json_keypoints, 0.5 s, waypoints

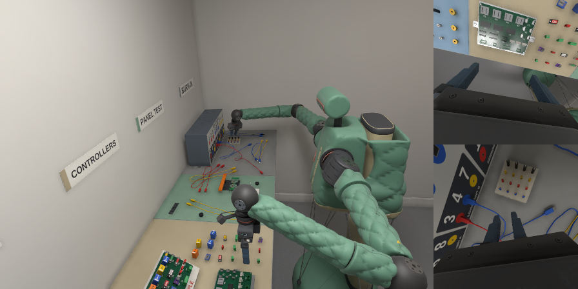R 723 -651 134, 25 -35 -90, -82 -57 0, 24. L 456 699 256, 0 0 -100, 0 -100 0, 110. Base. Camera 341 1438 987, 23 -89 -40, -97 -20 -10
{"right": {"points": [693.5, -608.8, 242.6, 741.0, -638.4, 134.2, 705.1, -663.4, 134.2]}, "left": {"points": [456.1, 698.7, 376.0, 455.9, 633.8, 255.9, 455.8, 763.8, 256.0]}, "base": [0.0, 0.0, 0.000]}

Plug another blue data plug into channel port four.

{"right": {"points": [658.6, -637.0, 241.6, 680.9, -687.7, 132.9, 637.2, -687.8, 132.9]}, "left": {"points": [455.9, 698.6, 376.0, 455.8, 633.8, 255.9, 455.6, 763.8, 256.1]}}
